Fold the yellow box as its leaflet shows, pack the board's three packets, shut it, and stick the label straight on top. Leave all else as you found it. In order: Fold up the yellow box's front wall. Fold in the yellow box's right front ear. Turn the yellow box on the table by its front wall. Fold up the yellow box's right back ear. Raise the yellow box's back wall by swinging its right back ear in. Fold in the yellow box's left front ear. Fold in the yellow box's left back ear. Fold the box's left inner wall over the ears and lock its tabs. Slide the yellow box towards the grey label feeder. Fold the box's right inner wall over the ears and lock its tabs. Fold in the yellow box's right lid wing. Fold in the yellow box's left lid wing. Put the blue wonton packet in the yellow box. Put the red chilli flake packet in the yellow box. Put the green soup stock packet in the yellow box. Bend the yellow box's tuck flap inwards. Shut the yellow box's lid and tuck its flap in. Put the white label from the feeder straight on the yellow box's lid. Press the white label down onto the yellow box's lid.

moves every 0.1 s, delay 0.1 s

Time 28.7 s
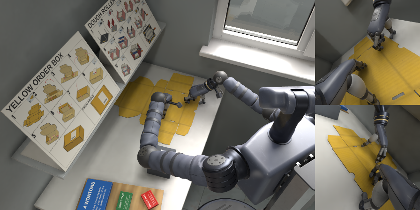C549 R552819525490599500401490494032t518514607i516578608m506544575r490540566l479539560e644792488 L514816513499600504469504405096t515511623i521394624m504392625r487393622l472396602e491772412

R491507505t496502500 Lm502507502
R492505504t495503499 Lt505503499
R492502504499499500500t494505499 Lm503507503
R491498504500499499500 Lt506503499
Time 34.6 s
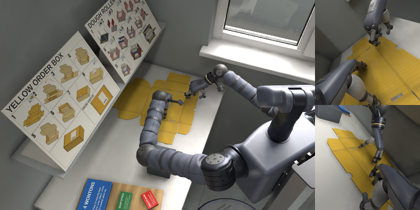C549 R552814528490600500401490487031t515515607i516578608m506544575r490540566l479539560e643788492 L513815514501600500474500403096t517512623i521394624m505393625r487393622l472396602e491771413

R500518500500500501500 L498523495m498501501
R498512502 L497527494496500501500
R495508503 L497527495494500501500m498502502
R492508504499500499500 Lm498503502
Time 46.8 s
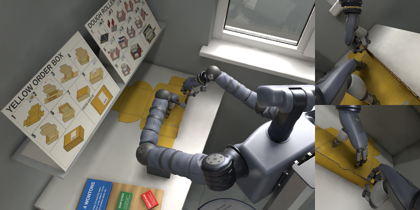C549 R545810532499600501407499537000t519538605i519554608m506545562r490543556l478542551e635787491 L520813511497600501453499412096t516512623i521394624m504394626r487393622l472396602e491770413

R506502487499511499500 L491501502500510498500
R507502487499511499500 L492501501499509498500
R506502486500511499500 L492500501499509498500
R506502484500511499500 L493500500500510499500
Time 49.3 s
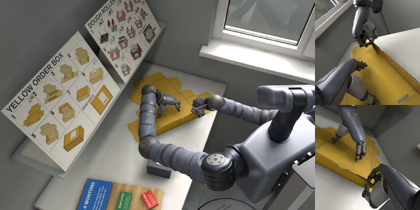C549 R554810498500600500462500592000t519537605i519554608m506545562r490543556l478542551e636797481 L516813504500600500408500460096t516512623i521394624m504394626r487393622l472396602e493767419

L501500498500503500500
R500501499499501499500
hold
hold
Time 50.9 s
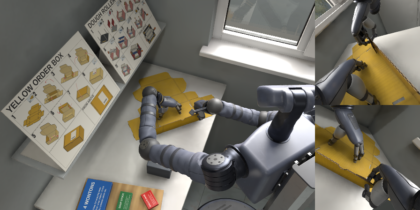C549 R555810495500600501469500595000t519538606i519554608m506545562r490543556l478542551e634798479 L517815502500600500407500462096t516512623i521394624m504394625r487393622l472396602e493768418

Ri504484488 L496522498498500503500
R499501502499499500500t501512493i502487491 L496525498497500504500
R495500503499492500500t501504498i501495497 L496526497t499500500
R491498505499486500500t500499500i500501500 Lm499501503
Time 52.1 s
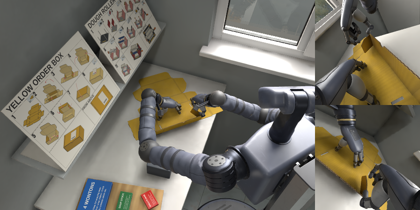C549 R553801498499600502450498586030t516516607i516578607m506544568r490541560l478541554e634794484 L517816502502600504408503461096t515512623i520394624m504392625r487393622l472396602e493769417

R502501528505483502500t500502499i500498501m500500505r500498503e527491514
R502502528505482502500r500498503
R502502528505482502500r500499503l500500502
R502501528505483502500m500500501 Lm498504503
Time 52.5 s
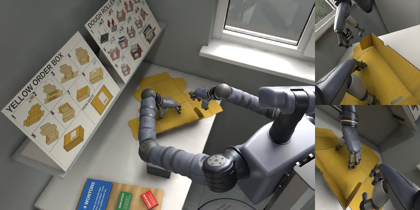C549 R554800509495599509429490569031t515515607i516579607m506544573r490539564l478539559e645790490 L517816502502600504408503462096t515512623i521394624m504393625r487393622l472396602e493769417

R502502528504483502500r500501501
R502502529504483503500r500501501l501500500
R502502529505483503500r500501501
R502503528505482502500
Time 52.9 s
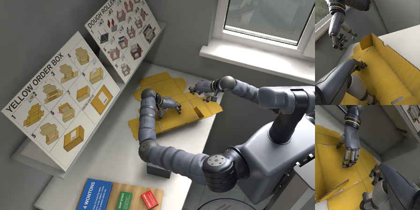C549 R556799520488598515414482547031t515515607i516579607m506544574r490540565l479539560e655786494 L517816502502600504408503462096t515512623i521394624m504393625r487393622l472396602e493769417

R501505527505482502500r500500501
R500507527505483502500 Lm498504502
R498512528505483501500
R496517529505483500500 Lm498505502
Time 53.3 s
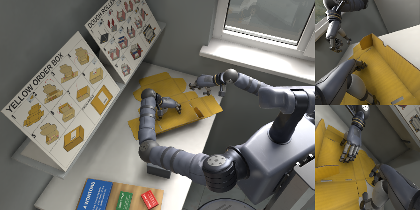C549 R557801531481596519405477521031t515515607i516579607m506544574r490540566l479539559e662781497 L517816502502600504408503462096t515512623i521394624m504393625r487393622l472396602e493769417

R493524529506483499500
R491529527506483498500
R491532521505486498500
R493532515503490499500
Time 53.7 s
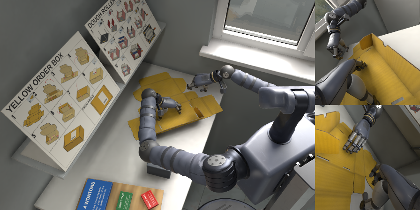C549 R554811542477595522403478494031t515515607i516579607m506544574r490540566l479539559e658778499 L517816502502600504408503462096t515513623i521394624m504393625r487393622l472396602e493769417

R495526509
R496518505 Lm498505504
R496510502 Lt500499500
R496507501500500499500t501500500
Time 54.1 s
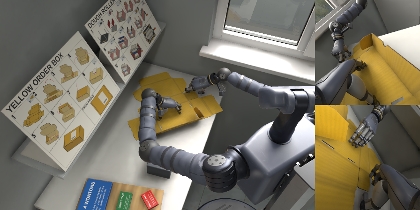C549 R553818544476594523403478488031t515516607i516579607m506544574r490540566l479539559e654780498 L517816502502600504408503462096t515513623i521394624m504393625r487393622l472396602e493769417

R491507500
R488507500
R490507500
R493507500t502500500 Lt501498501
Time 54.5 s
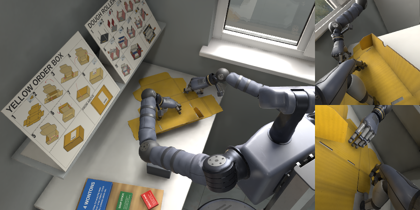C549 R550818544477594523403479488031t515515607i516579607m506544574r490540566l479539559e652780498 L517816502502600504408503462096t515513622i521394624m504393625r487393622l472396602e493769417

R494504501 Lt501497501
R493500501 Lt501496501
R492495500
R491491499t502503499 Lt501495501
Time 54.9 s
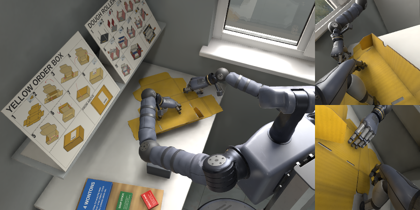C549 R550818543477595523403479487033t515513608i516579607m506544574r490540566l479539559e651780499 L517816502502600504408503462096t515513622i521394624m504393625r487393622l472396602e493769417

R489489498500500502500 Lt500494501
R485488496501499504500t502505498
R481487495501498507500t502506497 Lt501493502
R478488493501497511500t503507497 Lt500494501
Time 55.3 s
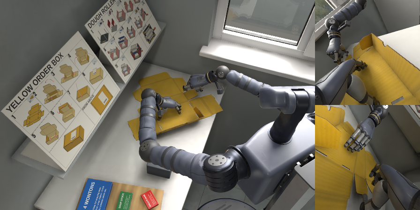C549 R548811543473593525404476486034t514512609i516579607m506544574r490540566l479539559e651779499 L517816502502600504408503462096t516512622i521394624m504393625r487393622l472396602e493769417

R475492490502497512500 Lt499495501m499505503
R471497488503497511500t506505498
R465508487503498506500 Lt498495501
R463518489503500501500t507499500
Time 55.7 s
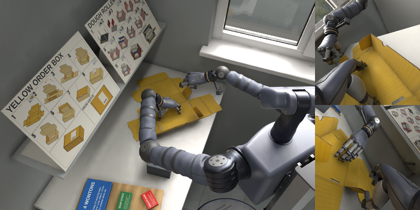C549 R539802539457586528410461480024t513522604i516579607m506544574r490540566l479539559e650781498 L517816501502600504408503461096t516512622i521394624m502394625r487393622l472396602e493769417

R466526492501502496500t507494502 Lm501503503
R470520495501503495500t504495501
R478518496501503495500t501496501 L498527499
R485520498500502497500t500496501 Lt496496500
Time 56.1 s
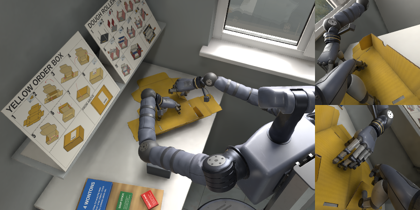C549 R526810534463587532407468481028t520518606i516579607m506544574r490540566l479539559e639782496 L516815502502600504408503461096t517512623i521394624m504394625r487393622l472396602e493769417

R490517501t499497500 Lm500504502
R494513502t498498500 L499527499t496495501
Rt497499500 Lt495496500
Lt495495501
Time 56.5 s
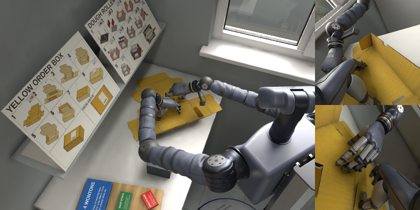C549 R523815533465588533406469483031t519515607i516579607m506544574r490540566l479539559e634783494 L517816502501600503408503461096t517513622i521394624m504394625r487393622l472396602e493769417

R498505504t498499500
L497527498t495494501
Lt494494501m500502504
R498503504
R499496504499500498500t499500499
R502487506499500497500
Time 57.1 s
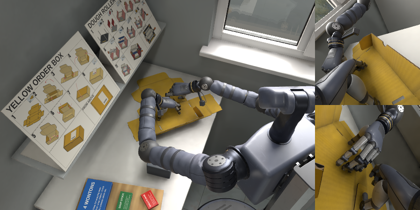C549 R523815533466588532406470483032t516515607i516579607m506544574r490540566l479539559e634784494 L516816502502600503408503461096t517512622i521394624m504393625r487393622l472396602e493769417

R508477508500501496500 Lt493495500
R513471510500502496500 L499527499
R519471512500502495500t501500500
R522475513499502495500
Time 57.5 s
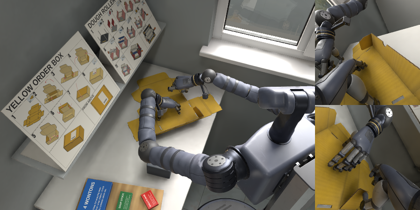C549 R528803535471590534404475484031t515515607i516579607m506544574r490540566l479539559e637779498 L516815502502600503408503460096t516511622i521394624m504393625r487393622l472396602e493769417

R515487511499501497500 Lt493496501
hold
R498504504
hold
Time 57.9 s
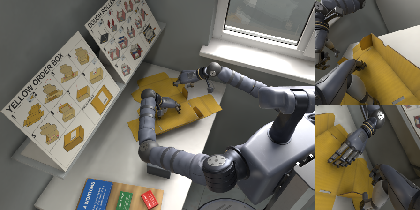C549 R534797537475591534403479486031t516515607i516579607m506544574r490540566l479539559e641776501 L517815502502600504408503460096t514512622i521394624m504394626r487393622l472396602e493769416

hold
Lt496496500
R497504505
R497505505 Lt498496501m500502502
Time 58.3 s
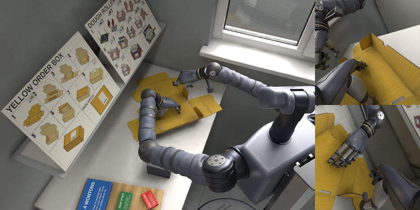C549 R534797537475591534403479486031t516515607i516579607m506544574r490540566l479539559e641775501 L517815502502600504408503461096t513511622i521394624m504394626r487393622l472396602e493769416

Lt496495501
Lt497495501
Lt499495501
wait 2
Lt500496500
hold
Lt500496501m500502503
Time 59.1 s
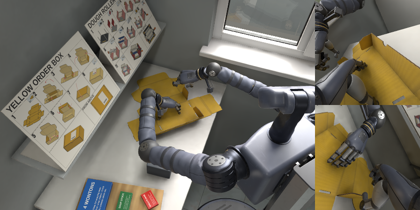C549 R534797537475591534403479486031t516515607i516579607m506544574r490540566l479539559e641775501 L516816502501600504408503461096t513511623i521394624m504394625r487393622l472396602e493769417

hold
Lt501496502
hold
hold
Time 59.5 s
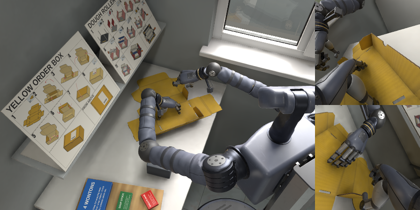C549 R534797537475591534403479486031t516515607i516579607m506544574r490540566l479539559e641776501 L517816502501600504408503461096t514511622i521394624m504394625r487393622l472396602e493769417

Lt501496501
Lt501497500
Lt502497500m499501503
hold
Lt502496501
hold
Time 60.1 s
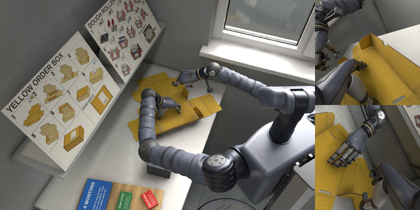C549 R534797537475591534403479486031t516515607i516579607m506544574r490540566l479539559e641775501 L516815502501600504408503461096t514511622i521394624m504394625r487393622l472396602e493769417

Lt503496501
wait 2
Lt503496501
Lm498501502
Lt504496501
hold
Rt500499502i500502504m500500502
Rt502493511i500509513m499503518r500499509l500500502
Rt501484516i502519517m498522541r498507535l501499521
Rt499477513i503521511m498544545r496537553l498517543
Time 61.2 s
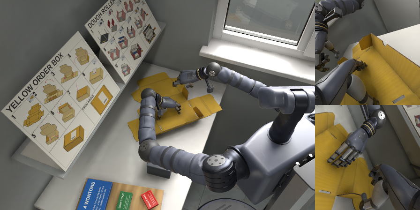C549 R534797537475591534403479486039t517511614i515586617m506544586r490539572l479539561e641775501 L516816502501600504408502462096t514511622i521394624m504393625r487393622l472396602e493769417

Rt500480505i505515503m499553531r495562543l493552543 Lt505496501
Rt499488500i504506500m500542511r498557520l491559523
Rt499495499i502503500m500522501r502529503l495546500
Ri501501500m500510499r502513498l500519494
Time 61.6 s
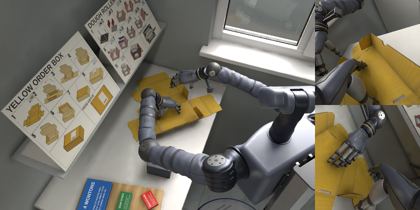C549 R534797537475591534403479486096t517488623i521605624m504600626r486599623l472590608e641775501 L516816502501600504408502462096t515511622i521394624m504393625r487393622l472396602e493768417

Rt499500500l501508496
R499503504499498498500t499512502i500488502m500491500r500495499l501493503 Lm498501503
R501503504499495497500t500512501i500488501m500488500r500489500l500494503
R502502504499494496500t500513501i500491500m500488500r500488500e500490506 Lt505497501
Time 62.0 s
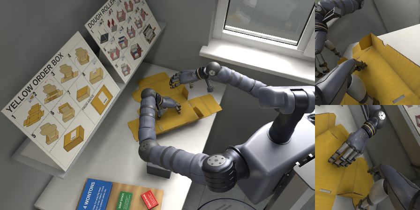C549 R534797537476591533403480483090t515494624i521598627m504601625r487601622l472598605e640775501 L516816502501600504408503462096t515511622i521394624m504393625r487393622l472396602e493768417

R503502504499493495500t500510500i500496498m500488500r500489500l500493503
R503502504499493495500t500512500i500493499m500488500r500489500l500485503 Lt506497501
R503502504499493495500t500511500i500490500m500488500r500488500l500483502
R502502503499492495500t500510500i500488500m500488500r500488500l500488500
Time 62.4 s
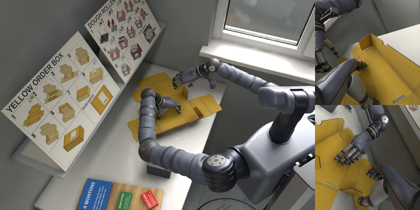C549 R536797537479593530405487473063t515508625i521588625m504585625r488586622l472585610e640771503 L516815502502600504408503462096t515511622i521394624m504394625r487393622l472396602e493769417

R502502503499492495500t500510500i500489500m500489500r500488500l500498499 Lt506496501
R502502503499493495500t500508500i500490500m500495500r500495500l500497500
R502502504498493495500t500502500i500495500m500497500r500496500
R502502504498493495500i500499500
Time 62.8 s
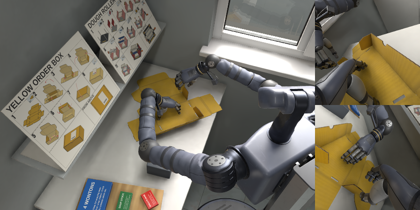C549 R538796537482595527408493462040t515519625i521574626m504574625r488575622l472577609e638768505 L516815502501600504407503462096t515511622i521394624m504394625r487393622l472396602e493769417

R502502504499493495500t500504499i500497499m500497499 Lm497501502
R502502503499493495500t500503500i500499500m500499500
R502503503499493495500t500505500i500497500m500499500
R501504504499493495500t499500500i501500500m500501500
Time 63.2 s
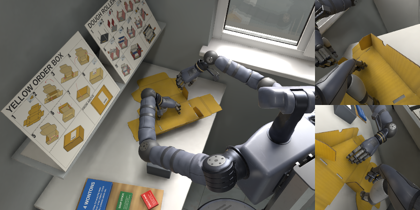C549 R540796537486596524411499454036t515521624i521572625m504572625r488573622l472575609e634765505 L516816502501600504407503462096t515511622i521394624m504394625r487393622l472396602e493769417

R501505504499493495500t500499500
R501506503499495497500i500501500 Lt507497501
R500508503
R499511504
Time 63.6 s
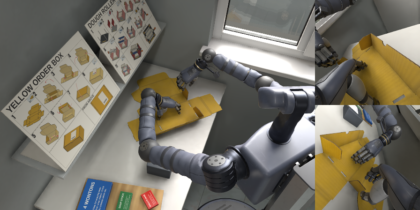C549 R541797537489597523417504445036t515521624i521572625m504573625r488573622l472575609e631762506 L516816502501600504407503462096t515511622i521394624m504394625r487393622l472396602e493769417

R499512504 Lm498500503
R499513503
R498513503
R498513504
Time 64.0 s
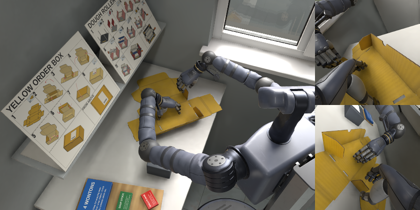C549 R541800537489597523417503445036t515521624i521572625m504573625r488573622l472575609e632764505 L516816502501600504407503462096t515511622i521394624m504394625r487393622l472396602e493769417

R499513504
R499513504
R498512504
R498510503
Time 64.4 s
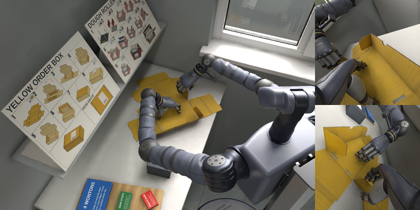C549 R541805537489597523417503445036t515521624i521572625m504573625r488573622l472575609e631766504 L516815502502600504407503462096t515511622i521394624m504394625r487393622l472396602e493769417

R499507503
hold
hold
Rt500505500i500495500m500496500r500494500l500495500 Lm497499502
hold
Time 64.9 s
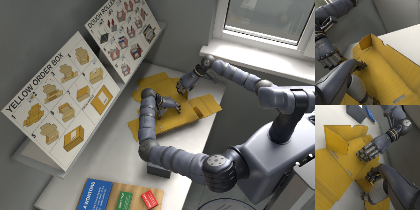C549 R541807537489597523417504445036t515521624i521572625m504573625r488573622l472575609e631767504 L516815502502600504407503462096t515511622i521394624m504394625r487393622l472396602e493769417

Rt500505500i500495500m500496500r500494500l500495500
Rt500505500i500495500m500496500r500494500l500495500
Rt500504500i500495500m500496500r500494500l500495500
Rt500504500i500495500m500496500r500494500l500494500
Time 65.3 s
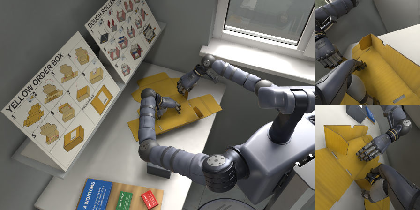C549 R541807537489597523417504445023t515528624i521565625m504567625r488564622l472568609e631767504 L516815502501600504407503462096t515511622i521394624m504394625r487393622l472396602e493769417

Rt500504500i500495500m500496500r500494500l500494500
Rt500504500i500495500m500496500r500494500l500494500
Rt500505500i500495500m500496500r500494500l500494500
Rt500505500i500495500m500496500r500494500l501494500
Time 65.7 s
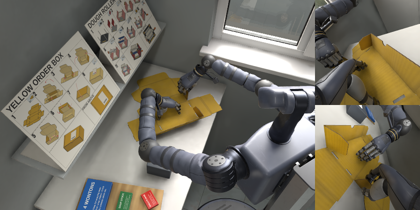C549 R541807537489597523417504445013t515533625i521559626m504562625r488557622l472560609e631767504 L516815502501600504407503462096t515511622i521394624m504394625r487393622l472396602e493769417

Rt500505500i500494500m500496500r500495500l501494500
Rt499505500i500494500m500496500l500495500
Rt499505500i500495500m500496500
Rt500500499i500499499m500495500
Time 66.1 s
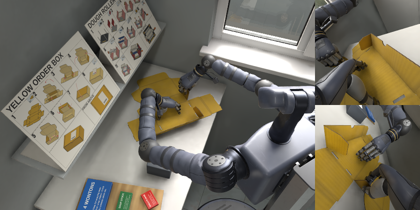C549 R541807537489597523416503445004t515537625i521554626m504558625r487551622l472554610e631767504 L516815502501600504407503462096t515511622i521394624m504394625r487393622l472396602e493769417

Rt500500499i500499499m500495500
Ri500499499m500495500
Rt501517495i499491497m500499499r500496500l501496500 Lm498498502
Rt502530488i499486494m500497497
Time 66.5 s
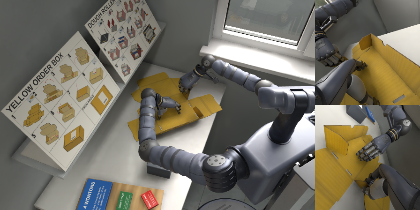C549 R541807537489597522416503445001t515535625i521551626m504551625r487551622l472553610e631767504 L516815502501600504407503462096t515511622i521394624m504394625r487393622l472396602e493769417

Rt504539481i498481491m500495496
Rt504534483i497478490
Rt503532484i496476489r501494497
Lt507497501
